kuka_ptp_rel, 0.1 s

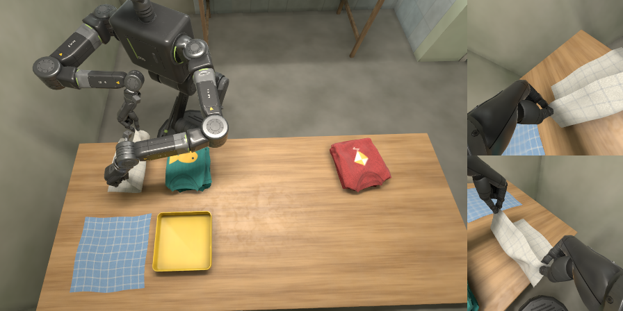R joints 92 5 -100 126 53 -106 163, 338 51 112, 16 34 -93, 81 -58 -8, 0, tips 12 39 125, 17 51 125, 6 45 63, -10 43 56, -22 42 51. L joints 83 44 -79 92 83 -61 -8, 544 158 118, 1 10 -99, -59 80 8, 0, tips 20 -43 125, 17 -52 126, 6 -45 63, -10 -43 56, -22 -42 51. Torso joints 270. Base. Camera 638 715 1074, -37 -20 -91, -47 88 -1

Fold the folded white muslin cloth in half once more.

R: PTP_REL {A1 -0.41, A2 2.06, A3 -0.02, A4 0.20, A5 -0.10, A6 1.84, A7 -1.18}
R: GRIP(0.1)
L: PTP_REL {A1 0.06, A2 -2.18, A3 -0.29, A4 -2.01, A5 -0.51, A6 -1.32, A7 0.15}
